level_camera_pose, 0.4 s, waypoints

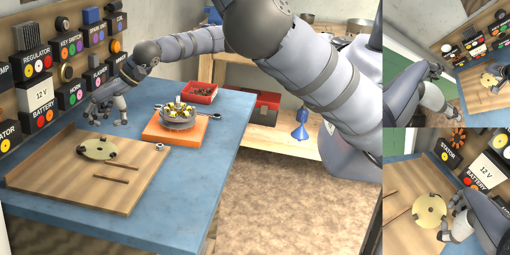R -195 499 929, 1 99 -12, -99 -1 -12, 18, tips 17 24 106, 17 70 107, 6 43 74, -10 40 66, -21 39 60. L -118 126 789, 0 100 0, 100 0 -8, 96, tips 15 12 123, 21 -106 124, 4 -106 125, -13 -107 122, -28 -104 102. Base. Camera 570, 3 46 89, 100 -6 0
R451625482501599488401499488018t500500500i500500500m500500500r500500500l500500500 L470532447500600500600500492096t500500500i500500500m500500500r500500500l500500500 B500500500

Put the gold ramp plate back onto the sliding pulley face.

R447631485500600500400500498018t500501501i500499500m500501501r500501500
